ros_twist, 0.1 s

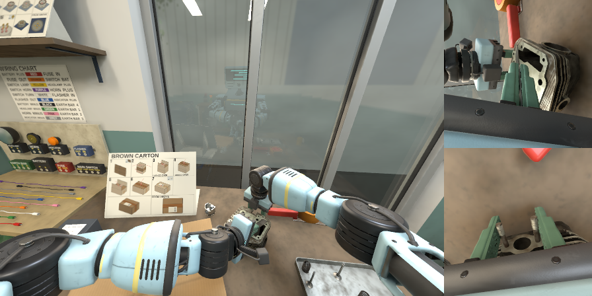R 664 -221 38, 1 1 -100, -74 -67 -1, 47. L 533 -161 136, 56 -68 -47, -30 35 -88, 1. Base. Head -7 23. Camera 204 -11 569, 91 -12 -39, -13 -99 0

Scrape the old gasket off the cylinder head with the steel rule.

right_twist: {linear: {x: 0.000, y: 0.000, z: 0.000}, angular: {x: 0.00, y: 0.00, z: 0.00}}
right_gripper: {position: 0.037}
left_twist: {linear: {x: -0.148, y: 0.143, z: -0.003}, angular: {x: 0.00, y: 0.00, z: 0.00}}
left_gripper: {position: 0.000}
cmd_vel: {linear: {x: 0.000, y: 0.000}, angular: {z: 0.00}}
head: {pan: 0.00, tilt: 0.00}
